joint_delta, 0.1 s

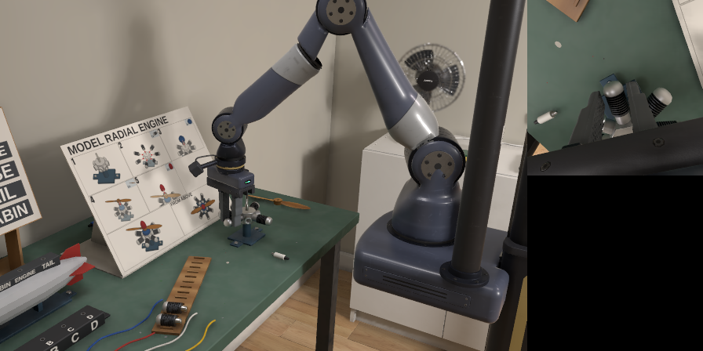R joints -23 40 93 0 47 -54, 463 172 69, 0 0 -100, 97 -22 0, 28. Torso joints 542. Base. Camera -212 1162 625, 48 -81 -35, -86 -52 2

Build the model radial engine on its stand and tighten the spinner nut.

R493480497503519515503
